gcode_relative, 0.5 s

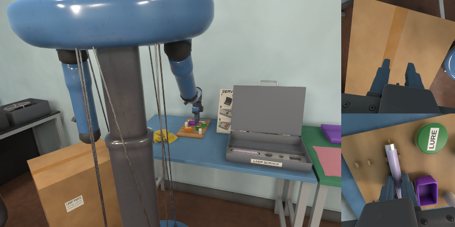R 608 -390 24, 0 0 -100, -91 41 0, 15. L 442 335 98, 30 9 -95, -71 -64 -28, 31. Base. Camera -852 -120 647, 94 -5 -35, -7 -100 -6

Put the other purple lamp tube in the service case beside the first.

T1 G91 G1 X-12.9 Y-1.6 Z44.3 A0.0 B0.0 C0.0 S11.0
